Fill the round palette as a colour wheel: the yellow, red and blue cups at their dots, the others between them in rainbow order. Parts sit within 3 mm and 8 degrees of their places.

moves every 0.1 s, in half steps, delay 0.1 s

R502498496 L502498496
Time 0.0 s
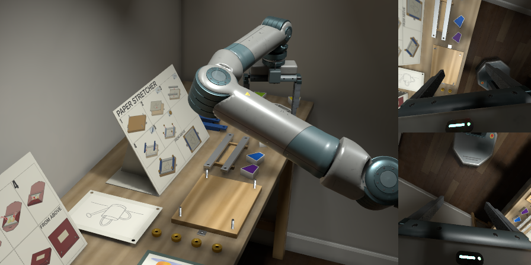C529 R676694640500600500400500498128e758640620 L557702636501600500600499503128e513648564

B501500503
B505500509
L503498499 B511500519
R502500501 B517499530
L501500503 B522499540
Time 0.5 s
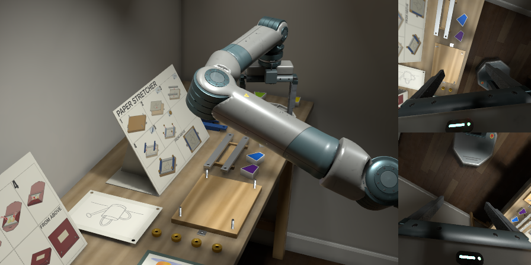C529 R670694644500600500400500493128e752640628 L551702634501600500600499507128e510648561

B527499548
B531500556
B535500564
B539501571
B542501576
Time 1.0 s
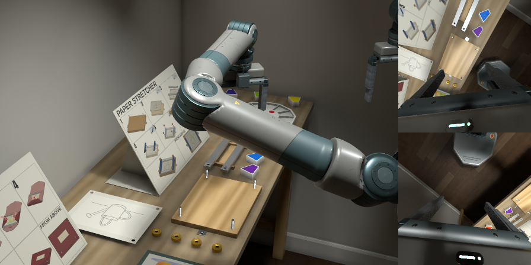C529 R645694657500600500403500475128e732640652 L530702626501600500597499525128e504648548

B544501580
B545501583
B547501586
B547501586
B547501586
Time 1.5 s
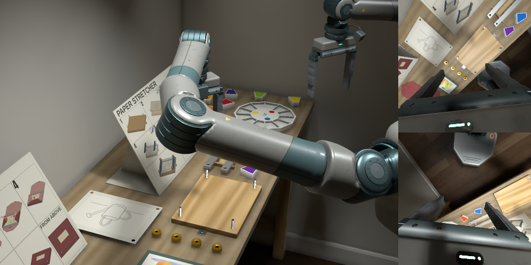C529 R600694667500600500415500448128e686640688 L500702604501600500585499552128e497648523

B546501584
B544501581
B542501577
B539501571
B536500565
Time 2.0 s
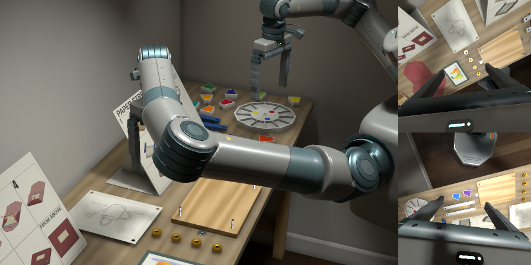C529 R555694664500600500433500426128e631640709 L477703575501600500567499574128e498648496

B531500558
B527500550
B522500541
B517499531
B512499522
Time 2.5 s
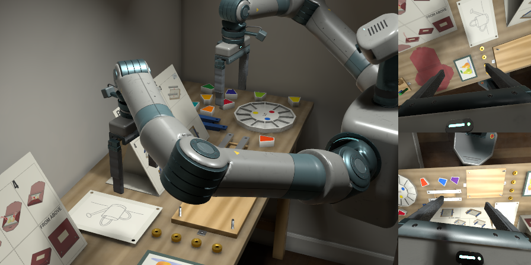C529 R528694656500600500448500415128e592639714 L467703554501600500552499585128e503648478

B506499511
hold
hold
hold
hold
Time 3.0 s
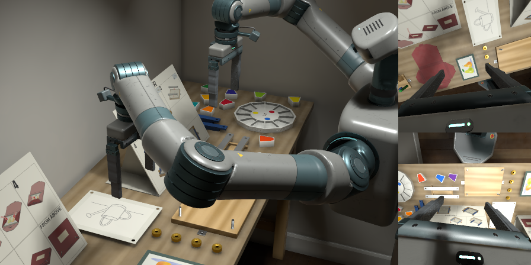C529 R525694654500600500450500413128e584639714 L467702550501600500550499587128e505648475

hold
hold
hold
hold
hold
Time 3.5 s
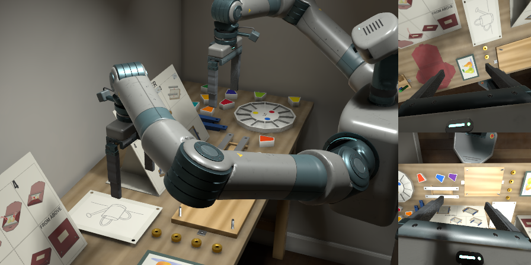C529 R524694654500600500450500413128e584640714 L466702550501600500550499587128e505648475

R502500505
R500500513497504501500
R494502529496508503500
R493504546494514504500e516530531
R490508564491520504500e524542541
R489514584488526505500e533552550
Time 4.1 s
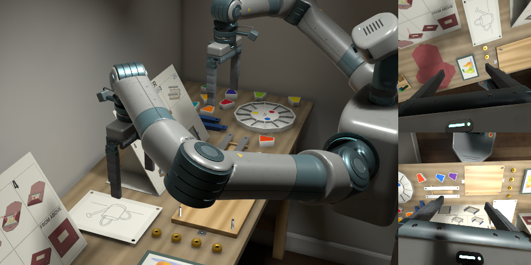C529 R523694658499600498447498415128e585641716 L466702550501600500550499587128e504648476

R490520603487532507500e544562558
R492526622487536507500e555568564
R499534639487542507500e565576567
R508542657488546505500e576580568
R522552673489550504500e587586567
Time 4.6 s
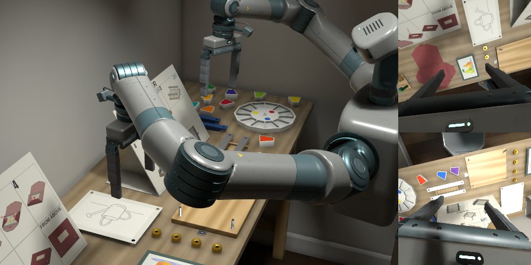C529 R521698678494599490430489429128e595653728 L466702551501600500550499587128e505648475

R537560687489554504500e600586564
R554568698490558502500e607588559
R574576703494562499500e615586552
R593582706496562496500e624580543
R614586704498564495500e630574535
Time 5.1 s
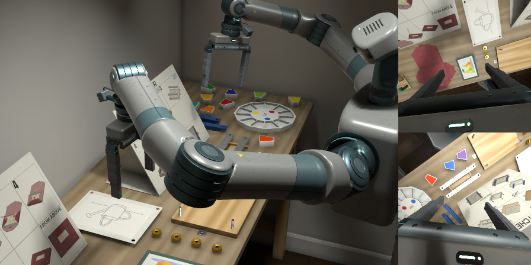C529 R528711715488598486410483461128e615670741 L466702551501600500550499587128e505648475

R633586698499564493500e630564526
R649582688503562490500e630558517
R661578674504560488500e625550510
R668570659505556487500e623538502
R670562642507552486500e615530495 Le497496505
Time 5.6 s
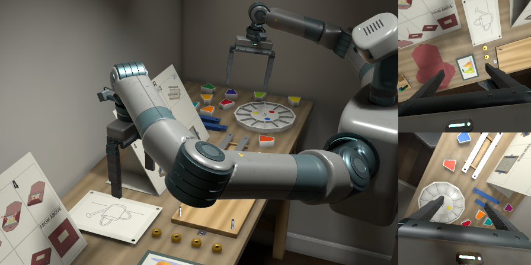C529 R553728754488599490401488503128e642684746 L466702551501600500550499587128e505648475

R668552624507548486500e604522490
R660542604507544486500e594518487
R647534586507538486500
R628524570506532488500
R605516553505526489500
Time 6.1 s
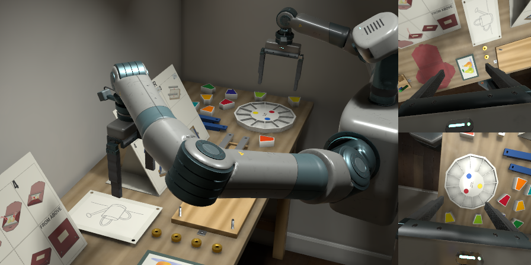C529 R586739779495600496407496536128e664688744 L466702551501600500550499587128e505648475

R581510539505520491500
R554506523
R530502511504506497500
hold
hold
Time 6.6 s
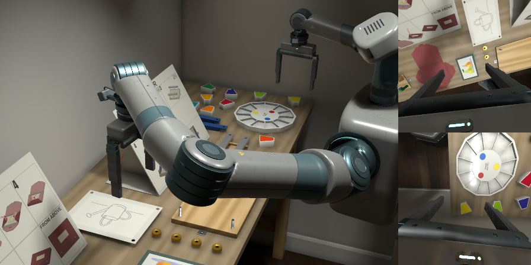C529 R602742788500600499412500547128e673688743 L466702551501600500550500587128e505648476

hold
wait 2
R500496496
R500494496
hold
hold
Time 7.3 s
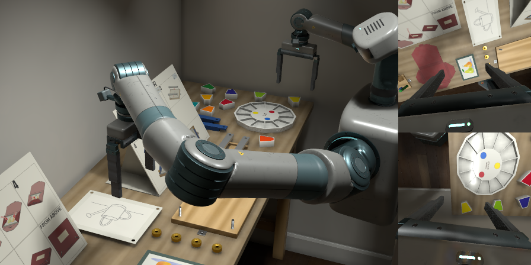C529 R602742788500600500412500548128e673688742 L466702551501600500550500587128e504648476

hold
R504502506500518500460
R508508515500538500500
R511518523500562500500
R512526529500580500500
R512534529500590500500
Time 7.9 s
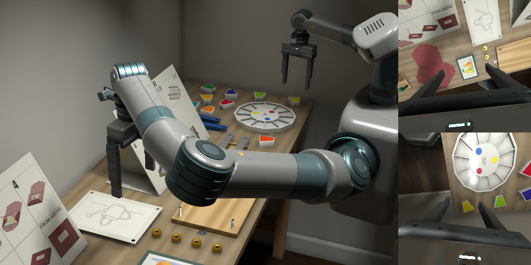C529 R603743789500600500421500561088e673688743 L466702551501600500550500587128e505648476

R512538529500594500500
R511540526500596500500
R510542525502594501500
R510542521502584501500
R508542520502570501500
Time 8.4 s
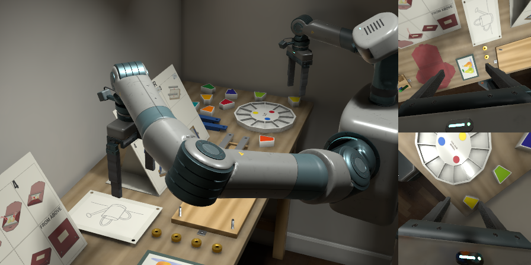C529 R605751795500600499473501596088e671690743 L466702551501600500550500587128e505648476

R508538515500546500500
R505536512
R504538504
R502542501
R501542498
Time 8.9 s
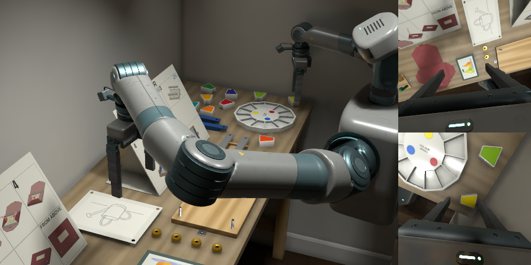C529 R606759799500600499505501600088e670693743 L466702551501600500550500587128e505648476

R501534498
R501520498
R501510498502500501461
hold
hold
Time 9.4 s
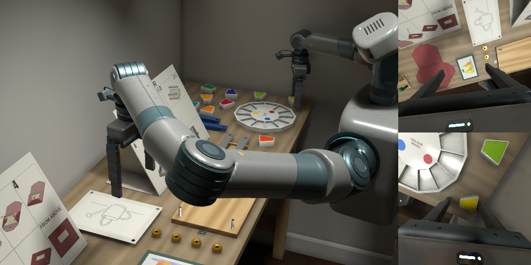C529 R606766799500600500505500600074e670694743 L466702551501600500550500587128e505648476

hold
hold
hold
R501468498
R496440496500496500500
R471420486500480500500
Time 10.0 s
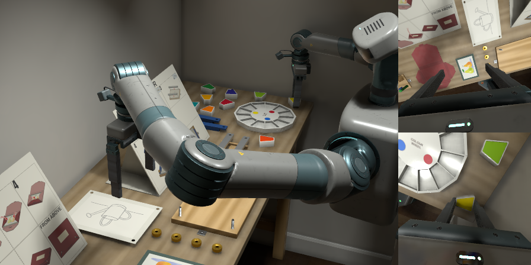C529 R606764799500600500505500600053e671694743 L466702551501600500550500587128e505648476

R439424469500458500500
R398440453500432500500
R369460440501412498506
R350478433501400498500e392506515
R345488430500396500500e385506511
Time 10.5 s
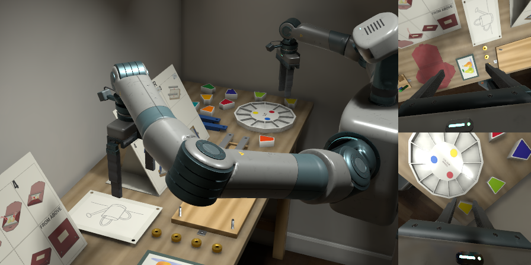C529 R590752792500600500468500595049e663693745 L466702551501600500550500587128e505648476

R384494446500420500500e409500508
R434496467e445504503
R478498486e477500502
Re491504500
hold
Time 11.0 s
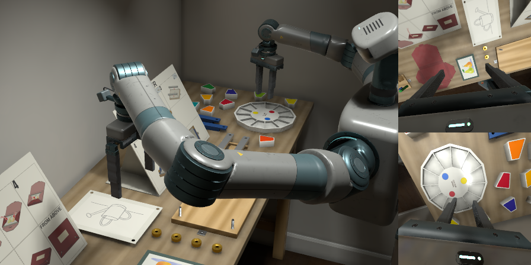C529 R572751784500600500432500573049e648693746 L466702551501600500550499587128e505648475

hold
hold
R504498500500502500515
R523502507500516500500
R547508517500534500500
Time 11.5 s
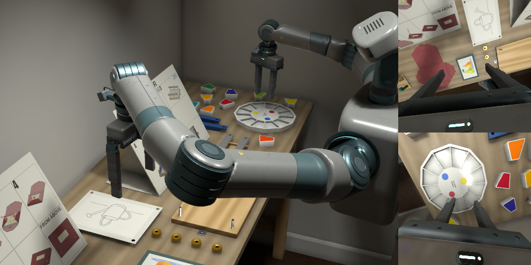C529 R572751784500600500432500573064e648693746 L466702551501600500550499587128e505648475

R577508530500556500500
R599506539500572500500
R613504546500582500500
R615510547500584500500
R604528542500576500500
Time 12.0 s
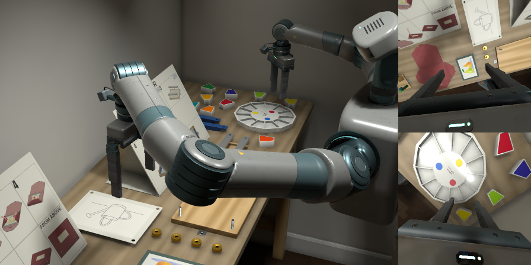C529 R588753791500600500468500595064e658693745 L466702551501600500550499587128e505648475

R586540534500564500500
R556536522500542500500
hold
hold
hold
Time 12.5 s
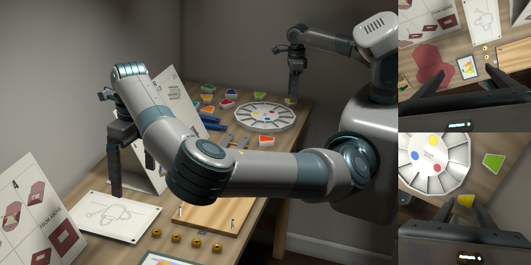C529 R602759797500600499503501600064e668693743 L466702551501600500550500587128e504647475

hold
R501496498500512500500
R500498500500522500500
R497514501500524500500
R498530499
R500538500
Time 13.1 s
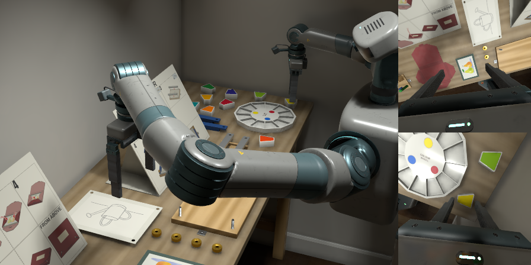C529 R602759797500600500512500599064e668693743 L466702551501600500550500587128e504647476

R501534498
R501520498
hold
hold
R501498498502500501485
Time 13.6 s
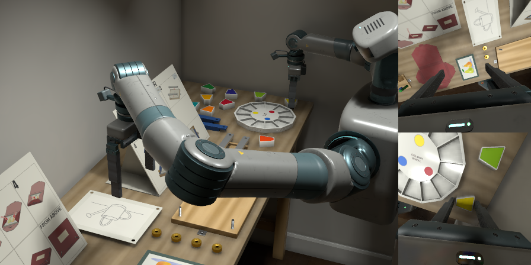C529 R602766797500600499515501599064e668695743 L466702551501600500550500587128e504648475

hold
hold
hold
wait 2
R501468498
R497440496500496500500
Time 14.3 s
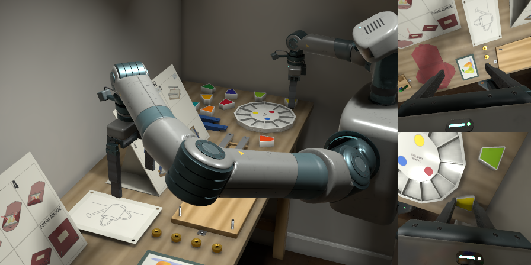C529 R602766797500600500515500599053e668695743 L466702551501600500550500587128e504648475

R473422486500478500500
R445424472500456500500
R405442457500428500500
R380458446500406500500
R364476437501392498500e397500513
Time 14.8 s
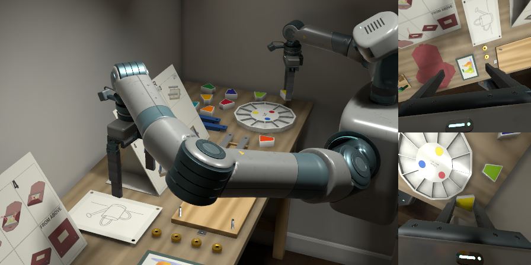C529 R595754794499600500495500600053e664693744 L467702551501600500550500587128e504647476

R358486435500388500500
R355496433500386500500
R358502435499388502500
R373512440499400502500
R397518452502418501500
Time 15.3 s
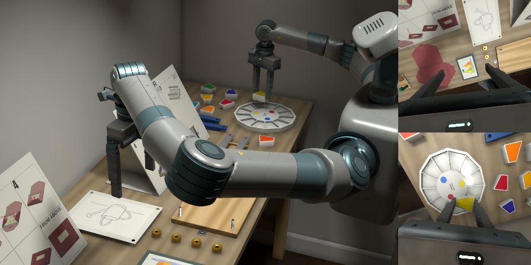C529 R566752781500600500428500569053e643694746 L466702551501600500550500587128e504648475

R433516468502446501500
hold
hold
hold
hold
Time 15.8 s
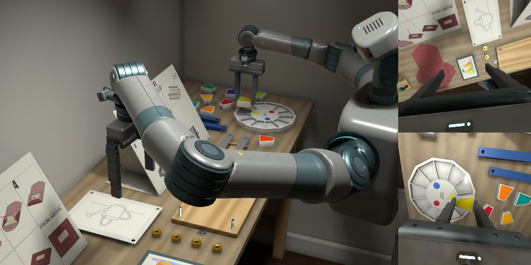C529 R552754775500600500407500537053e632695745 L466702551501600500550499587128e505648475

R501498498
R501508498500500500500
R501526498
R503540499500498500500
R503542499
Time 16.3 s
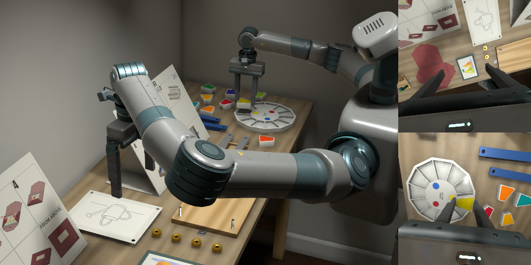C529 R552757775500600500407500537053e632696745 L466702551501600500550499587128e505648475

R503534499
R501522498
R501510498500500500515
R501504498
hold
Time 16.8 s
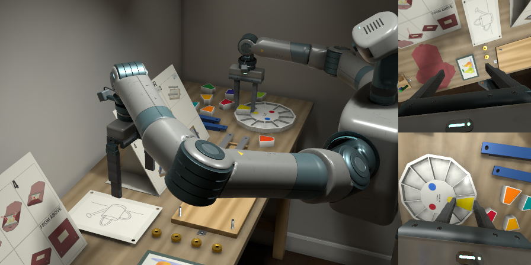C529 R552763775500600500407500536067e632699745 L466702551501600500550500587128e505648475

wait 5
R503498499
hold
hold
R503476499
R502454501500504500497
R495442506500522500500
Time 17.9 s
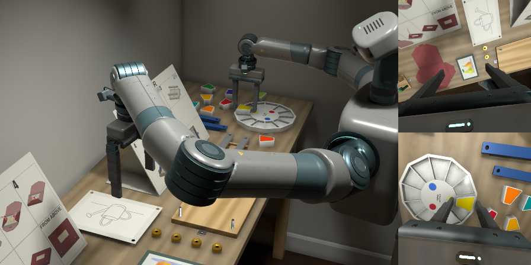C529 R553760775500600500407500536064e632698745 L466702551501600500550500587128e505648475

R487446512500544500500
R478462520500572500500
R472474528500594500500
R468486533500608500500
R467492535502614501500
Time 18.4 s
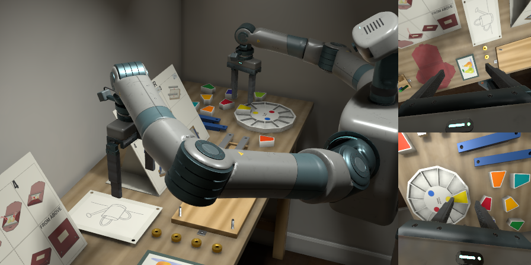C529 R549753779500600499429501570065e627695744 L466702551501600500550500587128e505648475

R467496535502614501500
R465496534502614501500
R466496536502614501500
R464498536500614500500
R467504535501614498500
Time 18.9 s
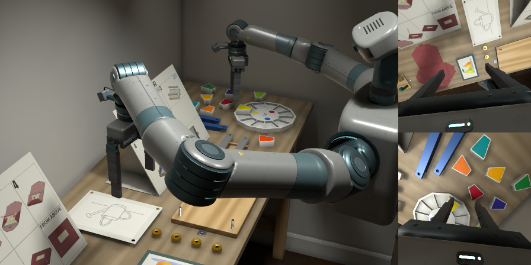C529 R541753787500600499508501600065e612694741 L466702551501600500550500587128e505648475

R467512535501612498500
R471528530503600499500
R477540524503584499500
R487536513502554501500
R495522506502528501500
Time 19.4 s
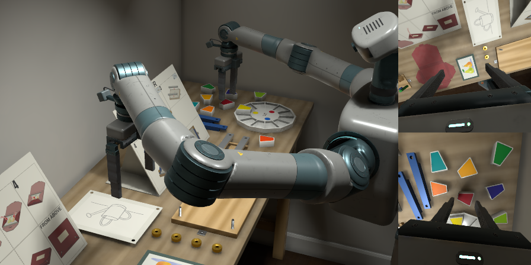C529 R535758793500600499567501574065e597693735 L466702551501600500550500587128e505648475

hold
hold
hold
hold
R504514497
R504528497
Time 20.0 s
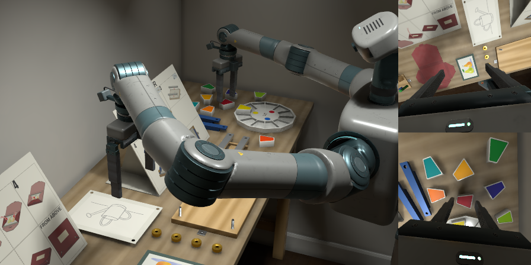C529 R535759793500600500570500571065e597694734 L466702551501600500550499587128e505648475

R504536497
R502532496
R502520496
hold
hold
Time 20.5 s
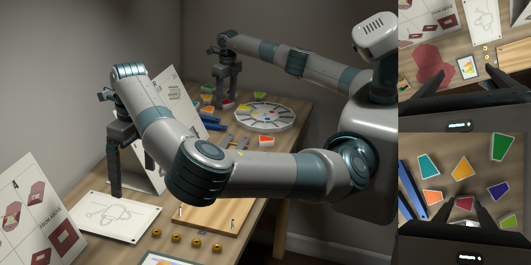C529 R535765793500600500570500571065e596696734 L466702551501600500550499587128e505648475

R504498497500500500484
hold
hold
hold
hold
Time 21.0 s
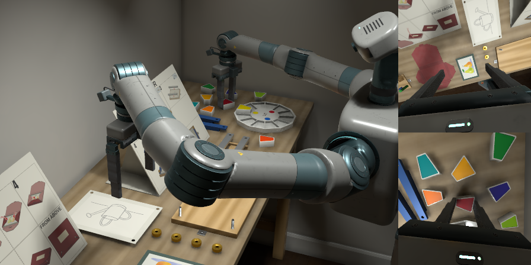C529 R535766793500600500570500571053e596697734 L466702551501600500550499587128e505648475

hold
hold
hold
R504498496
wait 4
R504468497
R506440496
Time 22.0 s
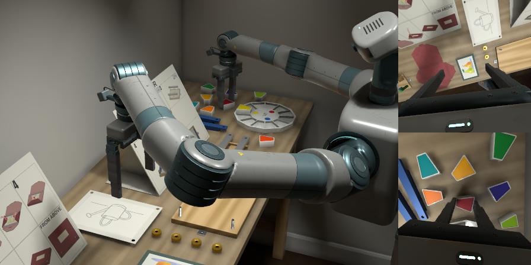C529 R535766793500600500570500571053e597697734 L466702551501600500550499587128e505648475

R526422493500502500500
R553424484500504500500
R586442476500506500500
R611460471499506502500
R624476469497508501500
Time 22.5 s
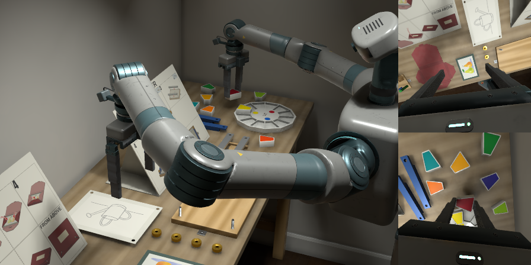C529 R543753791500600501572499570053e609694740 L466702551501600500550499587128e505648475

R629488467497508501500
R630494465498508499500
R630498465498508499500
R629500467
R626504468497506501500
